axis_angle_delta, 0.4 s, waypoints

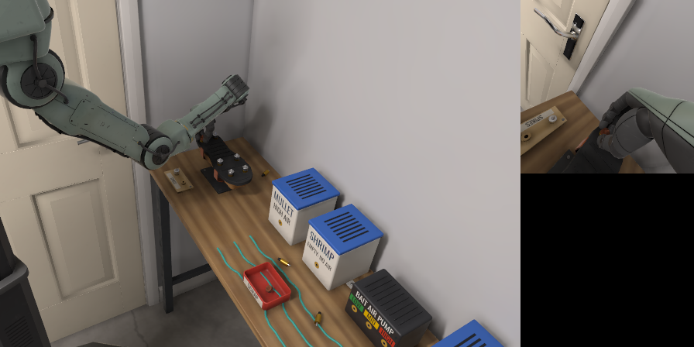R 687 102 120, 0 0 -100, 12 99 0, 9, tips 21 41 148, 30 70 150, 8 69 150, -13 50 68. Base. Camera -297 -788 1014, 66 43 -62, 60 -79 9

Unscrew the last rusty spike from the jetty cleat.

position: 0.0 0.1 0.0; rotation: 0.00 0.01 1.00 26.8; gripper: 0.0; thumb: 0.0 1.3 -0.4; index: -0.1 -0.4 -0.1; middle: 0.0 -0.6 -0.3; ring: 0.0 0.0 0.0
base: 0.0 0.0 0.0
